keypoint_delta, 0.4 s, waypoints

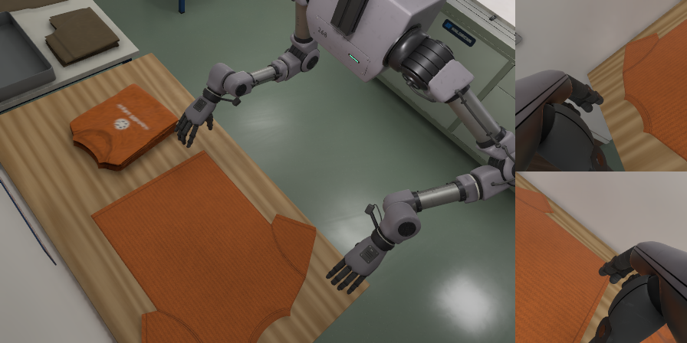R -24 1136 854, -4 99 -13, -65 -12 -75, 96, tips 15 -12 123, 26 105 124, 5 106 125, -16 106 122, -40 102 103. L 425 1057 381, 0 100 0, 75 0 66, 96, tips 15 12 123, 26 -105 124, 5 -106 125, -16 -106 122, -40 -102 103. Base. Camera 1362, 14 84 53, 99 -16 0

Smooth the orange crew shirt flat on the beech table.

R501493533522489521498517542t500500500i500500500m500500500r500500500l500500500 L500500500 B500500500
